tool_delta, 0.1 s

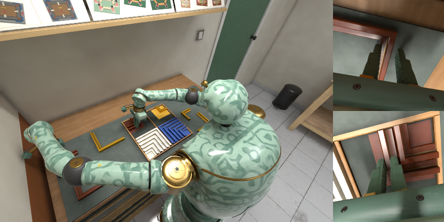R -137 726 588, -16 98 -13, -60 1 80, 9. L -488 740 370, 0 100 1, -61 -1 79, 24. Base. Camera 773, 5 71 70, 100 -7 0

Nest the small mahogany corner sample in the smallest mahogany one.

R500501503500500500510 L499501502500500500476
